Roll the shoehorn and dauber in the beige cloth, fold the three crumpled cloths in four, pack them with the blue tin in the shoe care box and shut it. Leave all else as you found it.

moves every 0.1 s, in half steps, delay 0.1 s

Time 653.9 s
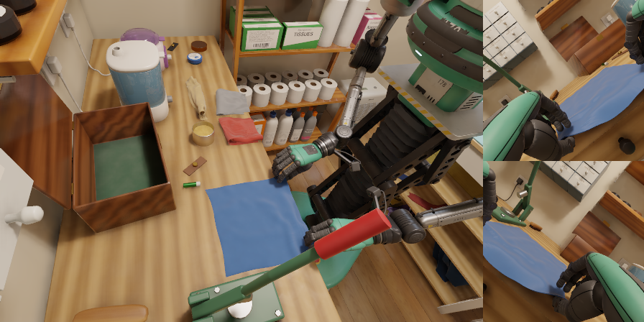C551 R546649358447580474428441465012t515533624i521561625m504560625r487559622l472561609e618595454 L561649312441580494580559508013t516469624i521442625m504440625r487441622l472438609e682586324

R504498502t500504500i500496500m500495500r500495500l500495500 L504500500t499496500i500505500m500504500r500505500l500506500
Rt499504500i500496500m500495500r500494500l500495500 L504500502t499496500i500506500m500505500r500506500l500506500
Rt499504500i500496500m500495500r500494500l500495500 Lt500496500i500506499m500505500r500506500l500506500
Rt500505500i500495500m500495500r500494500l500495500 Lt500496500i500506498m500505500r500506500l500506500
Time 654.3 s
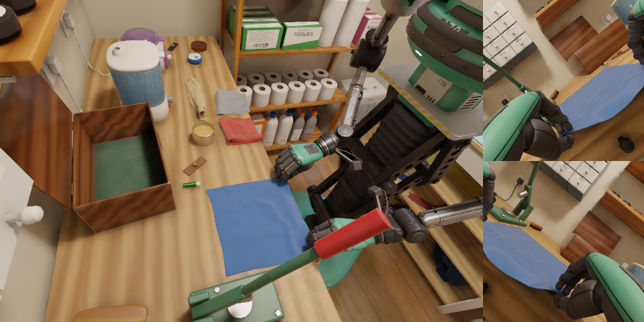C551 R547648359447581474427441465002t515538624i521556625m504554625r487552622l472555609e619595455 L562649312442581494581559508002t515464624i521448626m504445625r487448622l472445609e683586324

Rt500505500i500495500m500495500l500495500 Lt500496500i500505499m500505500l500505500
Rt500506500i500495500m500495500 Lt500495500m500505500
Rt500507499i500494498 Lt500494500m500505500
Ri500495498m500497498 Li500502499m500502499
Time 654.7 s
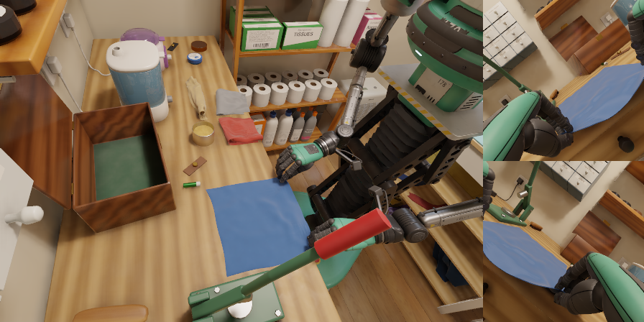C551 R547648359447581474427441465000t515539626i521553626m504550627r487548622l472550609e619595455 L562649312442581494581559508000t515463625i522450625m504450626r487452622l472451610e683586324

Rt502518493i499490496m500494496 Lt502484494i499507497m500505497
Rt503528488i498484494m501491495r500499500 Lt503474489i498513495m501508496
Rt504532484i498482492m501490495 Lt504468485i497517493m501510495
Rt504531485i498482492
